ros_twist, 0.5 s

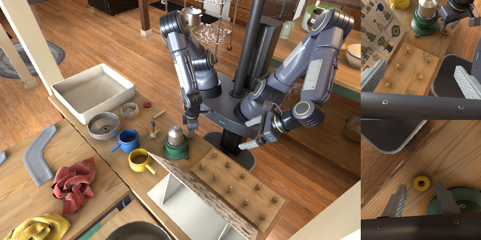R 330 -20 822, 0 0 -100, 64 77 0, 46. L 342 261 1047, 25 -62 -74, -93 -38 0, 110. Base. Camera 883 454 1670, -49 -49 -72, -70 71 0

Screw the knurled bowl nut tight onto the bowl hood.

right_twist: {linear: {x: 0.001, y: 0.000, z: -0.047}, angular: {x: 0.01, y: 0.01, z: 0.00}}
right_gripper: {position: 0.025}
left_twist: {linear: {x: 0.000, y: 0.000, z: 0.000}, angular: {x: 0.00, y: 0.00, z: 0.00}}
left_gripper: {position: 0.110}
cmd_vel: {linear: {x: 0.000, y: 0.000}, angular: {z: 0.000}}
